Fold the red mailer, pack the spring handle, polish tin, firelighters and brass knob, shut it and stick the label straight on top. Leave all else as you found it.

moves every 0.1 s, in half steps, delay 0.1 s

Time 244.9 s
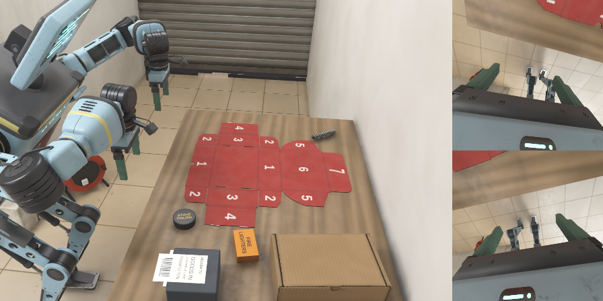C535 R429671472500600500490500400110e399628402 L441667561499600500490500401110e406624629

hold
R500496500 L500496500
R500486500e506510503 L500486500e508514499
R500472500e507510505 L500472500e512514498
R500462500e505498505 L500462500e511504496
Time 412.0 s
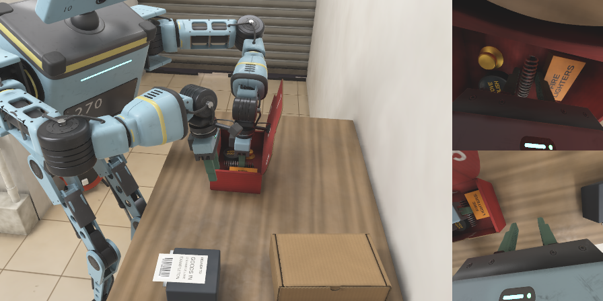C535 R490662453517599497488499401041e421607406 L511698506498600500487500401037e517608575

L500500500
L500494500
L500466500e501478510
L500434500e498466514
L498420502e495462519
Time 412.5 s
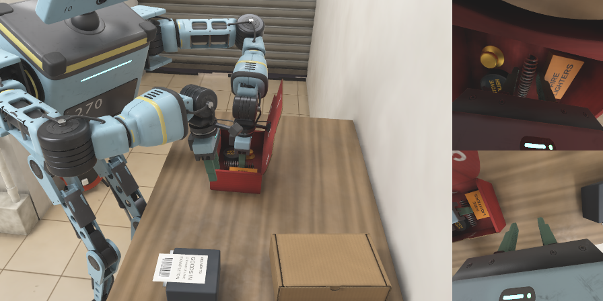C535 R490662453517599497488499401041e421608406 L511695506498600500487500401037e517607576

L498416500e494460515
L500422502e493466517
L500426500e494470515
L500454500
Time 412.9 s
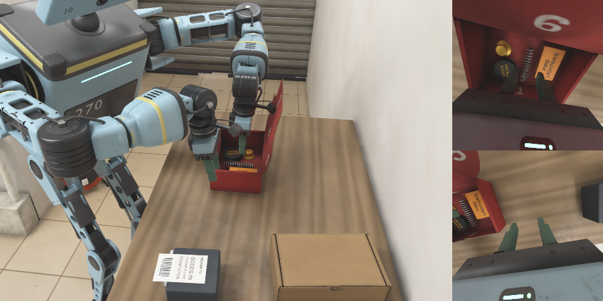C535 R490662453517599497488499401041e421608406 L511677506499600500487500401037e516598580

hold
L500500500
hold
hold
hold
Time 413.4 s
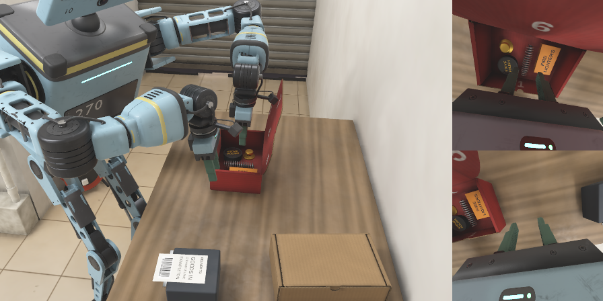C535 R490662453517599497488499401041e421608406 L511671506498600500487500401037e516596581

L500500502
hold
hold
L500498500
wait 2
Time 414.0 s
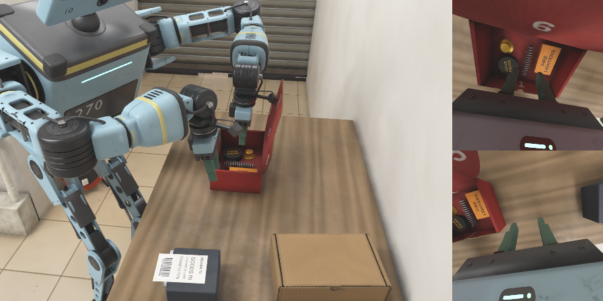C535 R490662453517599497488499401041e421608406 L511671506498600500487500401037e516596581

B500500503
B499500513
B497499528
B495499542
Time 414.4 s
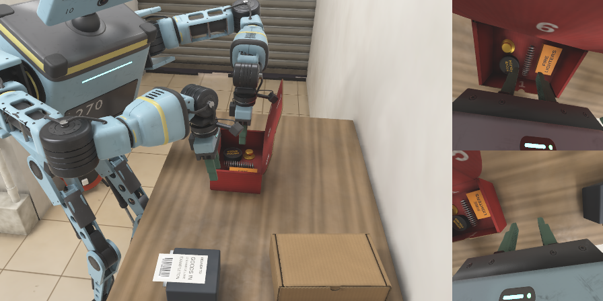C535 R491662455517599498489499401041e422608407 L511671508498600500489500401037e514596583

B494498553
B493498561
B493498568
B492498571
